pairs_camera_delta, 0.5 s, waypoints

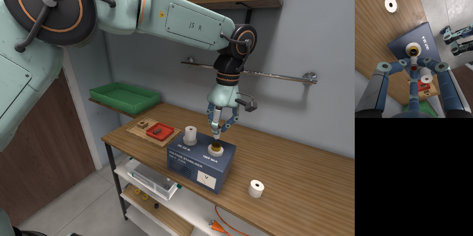R 130 32 508, -3 87 50, -100 -2 -2, 15, tips 0 -16 146, 14 8 146, -13 8 146. Base. Camera 486, 2 -87 -50

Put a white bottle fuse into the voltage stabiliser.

position x=+4 y=+9 z=+0 rotation rx=-0.2 ry=+0.6 rz=+0.1 grip=-15 thumb thumb_x=+0 thumb_y=+10 thumb_z=-5 index index_x=-13 index_y=-7 index_z=-7 middle middle_x=+13 middle_y=-8 middle_z=-7 | base forward=+0 left=+0 turn_left=+0.0
